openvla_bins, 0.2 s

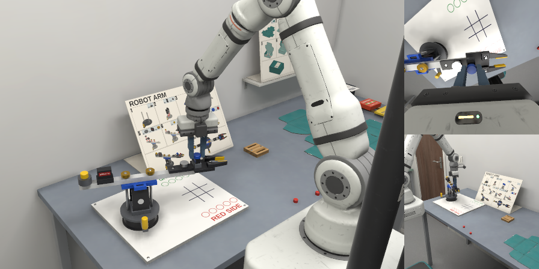R -15 57 1221, -2 89 45, 96 -10 25, 23. Base. Camera 827, 2 -89 -45

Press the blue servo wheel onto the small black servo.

128 128 128 128 128 128 88 128 128 128
